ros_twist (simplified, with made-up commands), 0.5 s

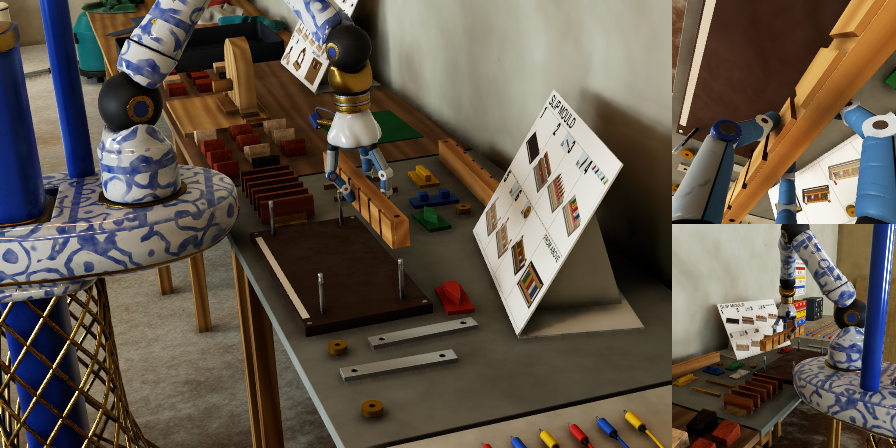R 430 -172 1003, 1 0 -100, 99 13 1, 58, tips 0 -12 147, 40 29 147, -39 29 147. Base. Camera 174 -1885 1638, 12 92 -37, 99 -15 -7

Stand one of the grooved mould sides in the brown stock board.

twist: {linear: {x: 0.002, y: -0.002, z: -0.035}, angular: {x: 0.00, y: 0.00, z: 0.00}}
gripper: {position: 0.043}
thumb: {thumb_x: 0.000, thumb_y: 0.000, thumb_z: 0.000}
index: {index_x: 0.000, index_y: 0.000, index_z: 0.000}
middle: {middle_x: 0.000, middle_y: 0.000, middle_z: 0.000}
cmd_vel: {linear: {x: 0.000, y: 0.000}, angular: {z: 0.000}}
